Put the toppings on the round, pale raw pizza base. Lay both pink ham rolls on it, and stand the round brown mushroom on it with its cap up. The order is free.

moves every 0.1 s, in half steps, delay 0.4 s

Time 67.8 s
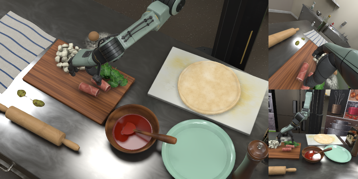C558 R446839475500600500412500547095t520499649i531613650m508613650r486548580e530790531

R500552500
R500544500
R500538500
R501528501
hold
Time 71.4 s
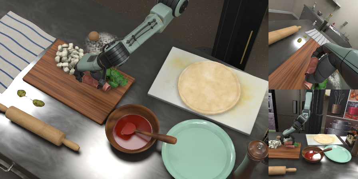C558 R452845474500600500411500545067t519512649i531597650m508600650r487549577e534794532

R606498493501476499500
R605500491501474499500
R605502491501472499500
R606500490501472499500
R607500491500472497500
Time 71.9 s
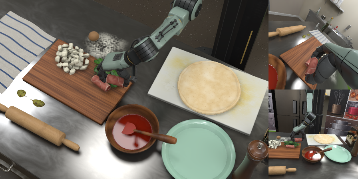C558 R478841471499600500406500533068t519511648i531597650m508599650r486549578e549807537

R605500491500472497500
R605502491501472499500
R605500491501472499500
R605500491500474497500
R606500490500474497500
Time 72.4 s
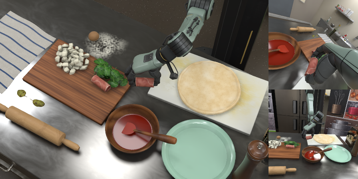C558 R507841469499600500400499508068t519511648i531597650m508599650r486549578e564816546

R606500490500472500500
R605500491500472500500
R605500491500472497500
R605500491500472497500
R605500491501472499500
